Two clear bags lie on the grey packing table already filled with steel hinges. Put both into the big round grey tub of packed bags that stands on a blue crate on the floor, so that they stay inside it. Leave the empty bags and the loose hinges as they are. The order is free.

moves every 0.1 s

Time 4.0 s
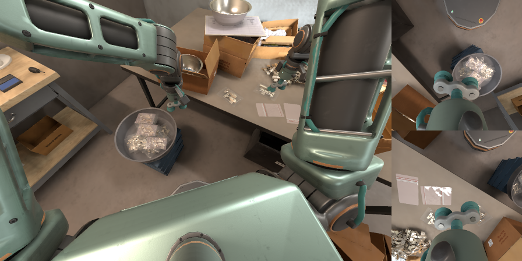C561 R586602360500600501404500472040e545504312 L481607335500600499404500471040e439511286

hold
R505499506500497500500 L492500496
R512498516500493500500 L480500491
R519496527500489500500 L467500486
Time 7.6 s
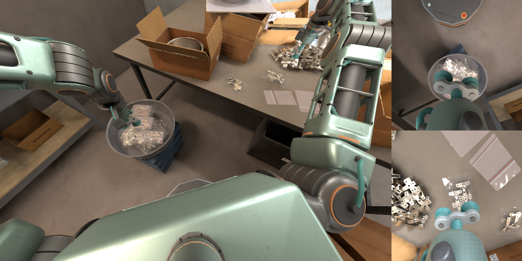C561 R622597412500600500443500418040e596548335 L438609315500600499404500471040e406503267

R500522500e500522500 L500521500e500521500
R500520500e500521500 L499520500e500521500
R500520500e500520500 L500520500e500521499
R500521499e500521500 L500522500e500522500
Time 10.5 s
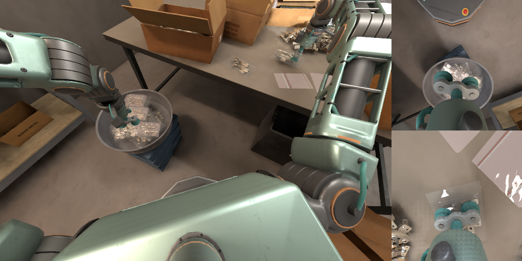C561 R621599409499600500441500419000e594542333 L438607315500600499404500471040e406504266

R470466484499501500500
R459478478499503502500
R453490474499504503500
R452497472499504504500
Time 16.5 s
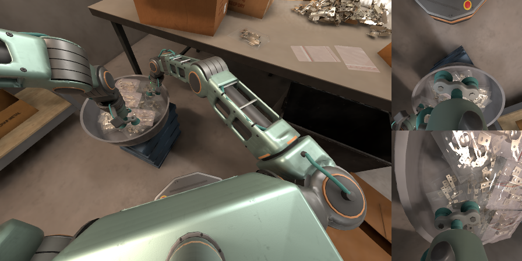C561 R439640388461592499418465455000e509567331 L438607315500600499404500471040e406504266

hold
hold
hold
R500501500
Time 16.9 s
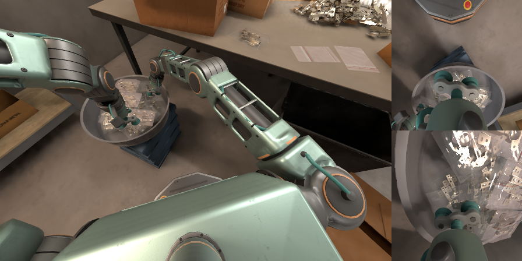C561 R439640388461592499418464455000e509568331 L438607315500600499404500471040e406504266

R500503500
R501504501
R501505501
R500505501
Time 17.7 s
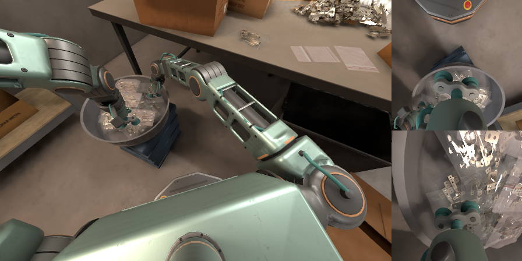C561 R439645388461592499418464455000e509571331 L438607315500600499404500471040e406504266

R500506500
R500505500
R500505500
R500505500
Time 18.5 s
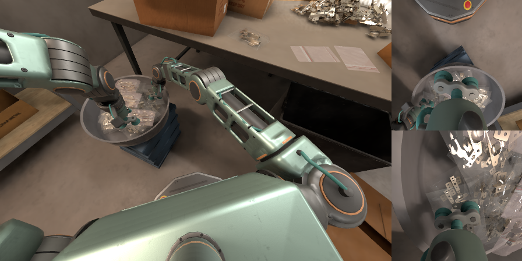C561 R439649389460592499418464455000e509575331 L438607315500600499404500471040e406504266

R500499500
hold
hold
hold
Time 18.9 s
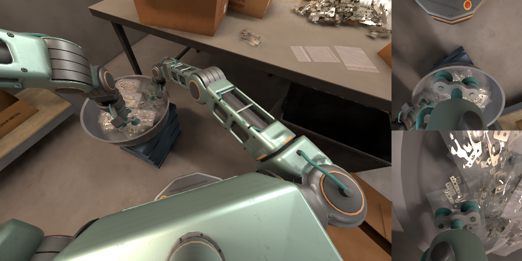C561 R439649389461592499418464455000e509575331 L438607315500600499404500471040e406504266

hold
hold
hold
hold
R499500500500500500530
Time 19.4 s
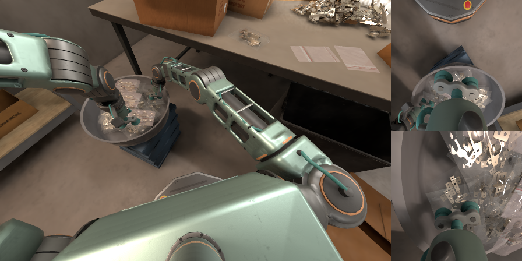C561 R439649389461592499418464455000e509575331 L438607315500600499404500471040e406504266

hold
hold
hold
hold
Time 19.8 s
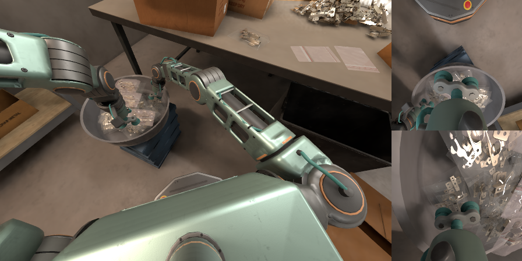C561 R439649389461592499418464455040e509575331 L438607315500600499404500471040e406504266

hold
R503495499
R509484495
R516471492
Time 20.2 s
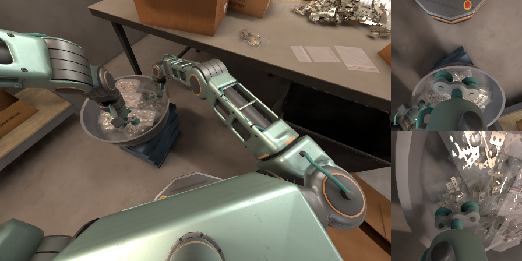C561 R440646388461592499418464455040e509569331 L438607315500600499404500471040e406504266

R525463487
R532461483500499499500
R538463480500498497500
R542466478501497496500
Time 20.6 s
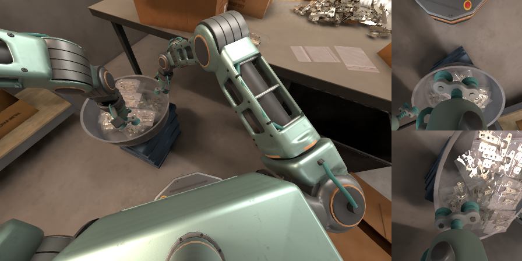C561 R453631382462592499418466454040e513542327 L438607315500600499404500471040e406504266

R544467478501496495500e515446480
R543466478500496495500e518451479
R541464478500496495500e517455476
R539462479500496494500
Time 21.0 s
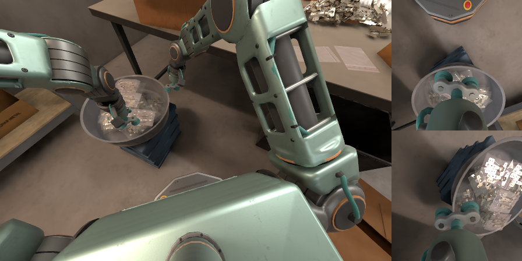C561 R473615371468595500419472449040e520521318 L438607315500600499404500471040e406504266

R537460481501496494500
R536458482501496495500
R535457482500496495500
R534456482500496494500
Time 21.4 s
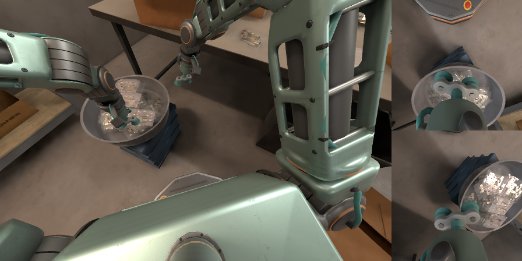C561 R488597364475597500420479444040e526506305 L438607315500600499404500471040e406504266

R534455483500496494500
R534455484500496495500
R535455486500496495500
R537456489500496494500
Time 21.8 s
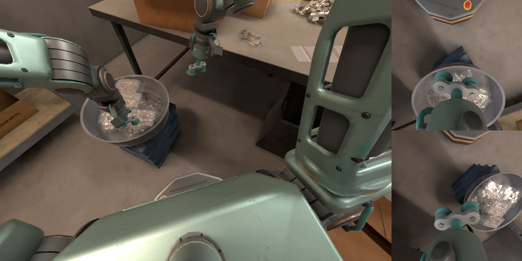C561 R500581358481598500421484441040e533495291 L438607315500600499404500471040e406504266

R539457494500495494500
R542461501500496495500
R544465509500496495500e512495494
R546471518500496495500
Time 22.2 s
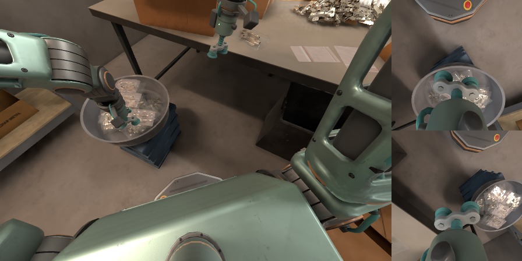C561 R520563359488599500424491435040e540490284 L438607315500600499404500471040e406504266

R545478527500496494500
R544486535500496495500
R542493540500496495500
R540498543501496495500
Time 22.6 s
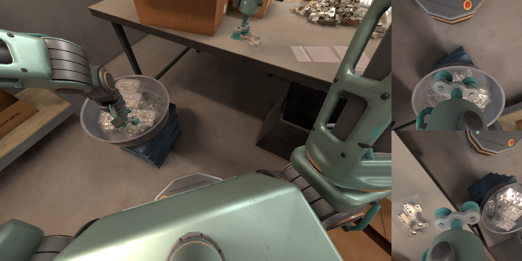C561 R538558374495600499428496431040e546493294 L438607315500600499404500471040e406504266

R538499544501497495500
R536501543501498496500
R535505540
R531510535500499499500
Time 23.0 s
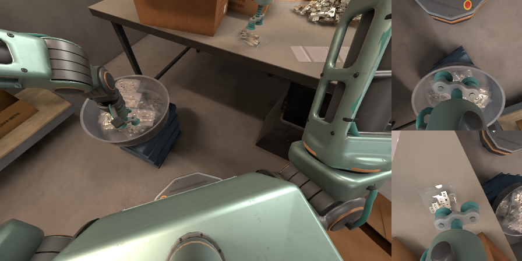C561 R553559391499600500429499429040e554501309 L438607315500600499404500471040e406504266

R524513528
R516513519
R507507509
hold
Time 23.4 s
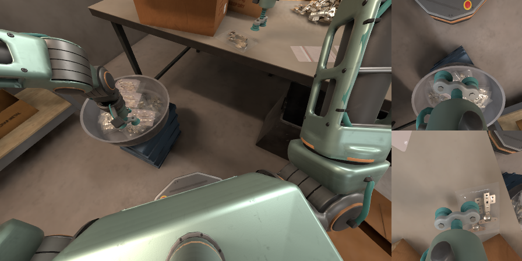C561 R558563398500600499430499429040e559508318 L438607315500600499404500471040e406504266

hold
hold
hold
R486503495501502500500
R472507489501504500460
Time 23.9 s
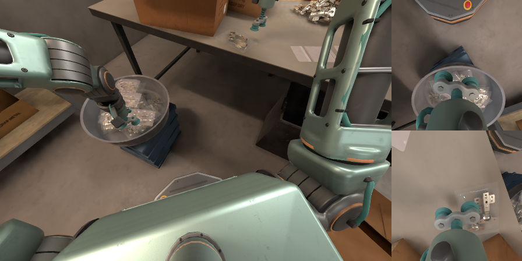C561 R556563397500600500429500430040e557507317 L438607315500600499404500471040e406504266

R468514488500504500500
R474521490499503500500
R487522495
R496517498
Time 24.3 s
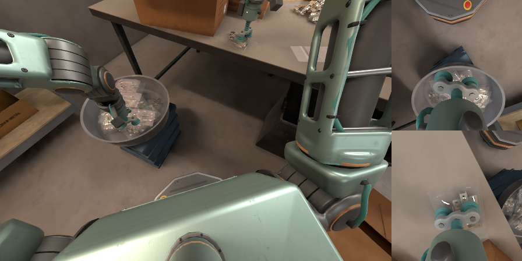C561 R546570393500600500426500433000e549506314 L438607315500600499404500471040e406504266

R500509499
hold
hold
R500505501500500500500
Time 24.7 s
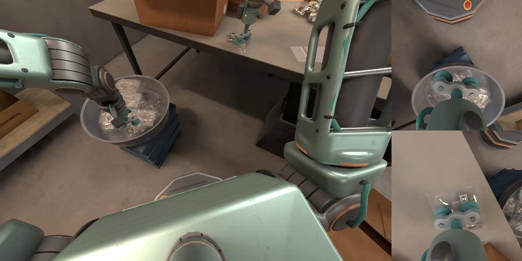C561 R546572393500600500426500433000e549506315 L438607315500600499404500471040e406504267

hold
R500503500
R499493499
R497480496
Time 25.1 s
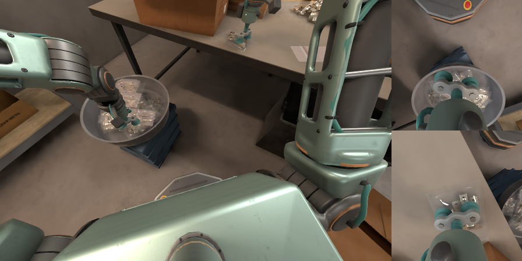C561 R546570393500600500426500433000e548505314 L438607315500600499404500471040e406504266

R492466489
R486460480500501501500
R478470468500502503500
R472484458500502504500
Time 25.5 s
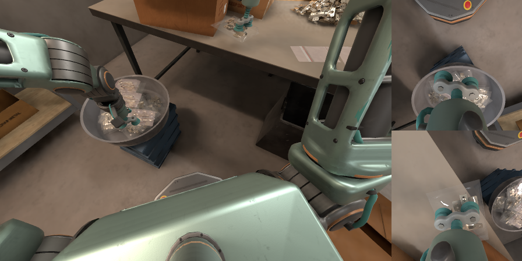C561 R539557382497600501425498434000e549498305 L438607315500600499404500471040e406504266

R468495453499503505500
R467501453499503505500
R464509457499503505500
R461516462499503505500
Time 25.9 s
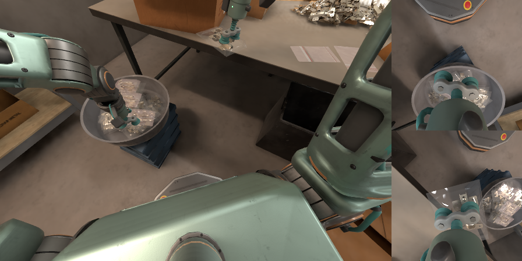C561 R524559364491600501422493438000e545491288 L438607315500600499404500471040e406504267

R458524472499503505500
R457531482499503506500
R458537493499503506500
R459540501499503505500
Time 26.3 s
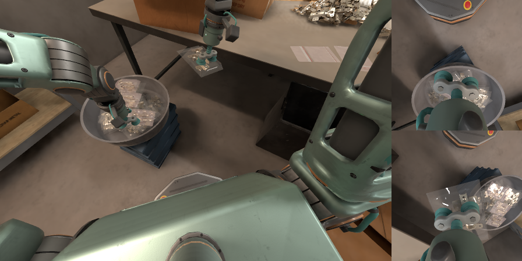C561 R507572357484599500420487441000e539491286 L438607315500600499404500471040e406504266

R461541509499503505500
R463542514499503505500
R465543517500504506500
R465543518500504506500
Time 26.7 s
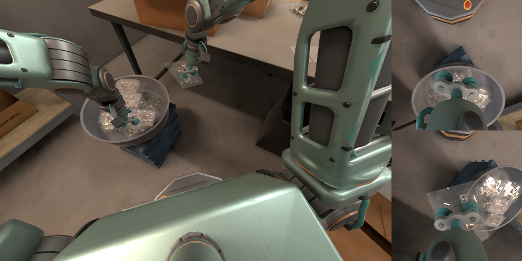C561 R491590362477597499418480446000e531499298 L438607315500600499404500471040e406504266

R465542519500503505500
R463541520500503505500
R462540521500503505500
R461538522500503506500
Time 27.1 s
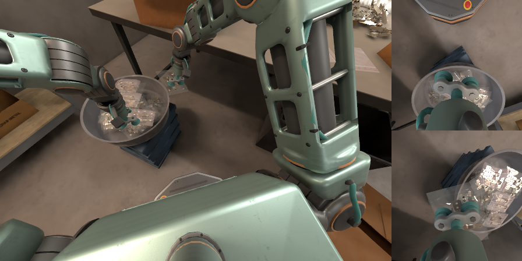C561 R478605369471596499418475449000e525512312 L438607315500600499404500471040e406504266

R459536523500503506500
R458533524500504505500
R455530524499504505500
R454527525500503505500
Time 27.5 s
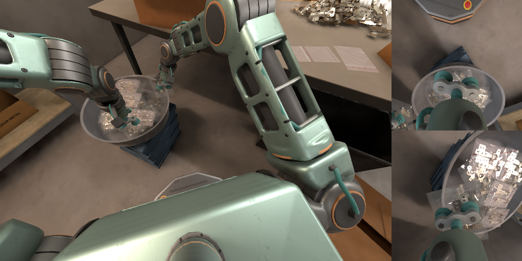C561 R460619378465594499417468453000e518530324 L438607315500600499404500471040e406504266

R455526525500502505500
R458527523
R467530518
R478533513501501501500
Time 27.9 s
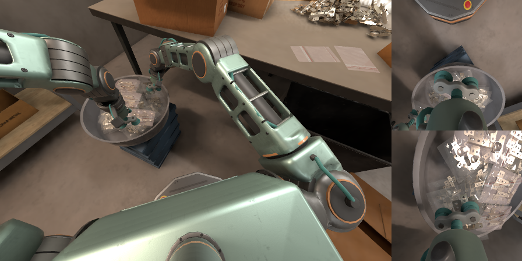C561 R441632387461592498418465455000e512554330 L438607315500600499404500471040e406504266

R488531509
R494527505
R497516502
hold
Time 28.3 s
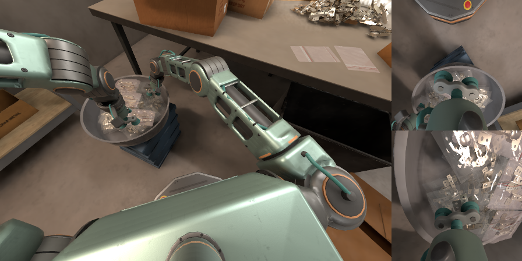C561 R439641388460592499418464455000e509567331 L438607315500600499404500471040e406504266

hold
hold
R501500501
R501502501
R500504500
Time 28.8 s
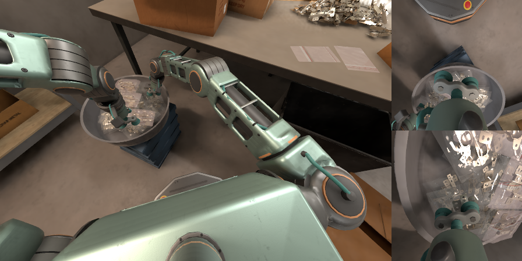C561 R439642389460592499418464455000e509568331 L438607315500600499404500471040e406504266

R500506500
R500506500
R500506500
R500505500
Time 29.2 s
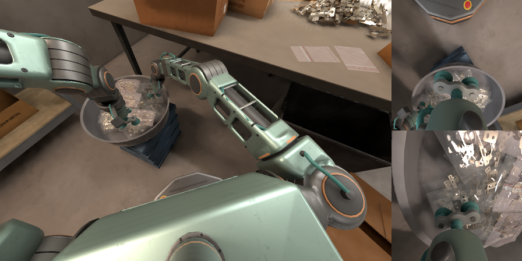C561 R439644389460592499418464455000e509570331 L438607315500600499404500471040e406504266

R500505500
R500505500
R500506500
R500506500
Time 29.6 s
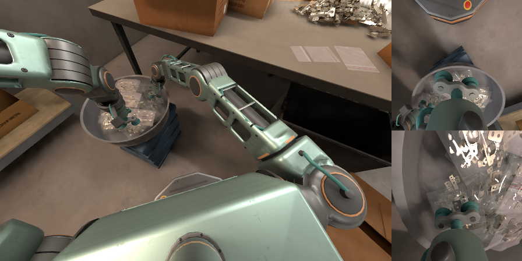C561 R439647389460592499418464455000e509572331 L438607315500600499404500471040e406504266

R500505500
R500505500
R500506500
R500506500
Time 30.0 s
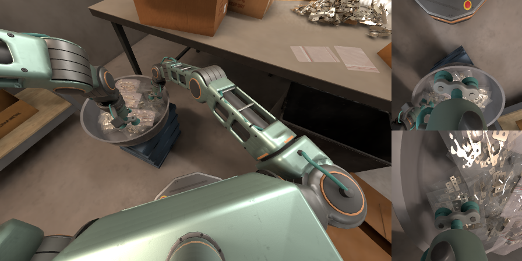C561 R439648389460592499418464455000e509574331 L438607315500600499404500471040e406504266

R500499500
hold
hold
hold
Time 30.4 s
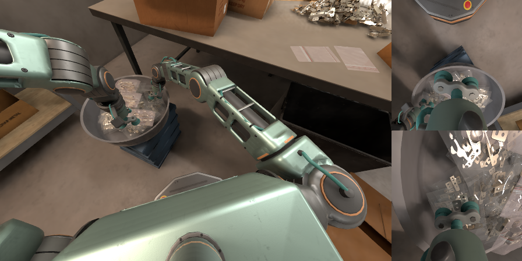C561 R439648389460592499418464455000e509573331 L438607315500600499404500471040e406504266

hold
hold
R500500500500500500530
hold
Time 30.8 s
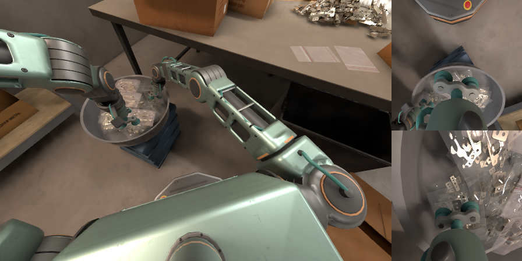C561 R439648389460592499418464455000e509574331 L438607315500600499404500471040e406504266

hold
hold
hold
hold
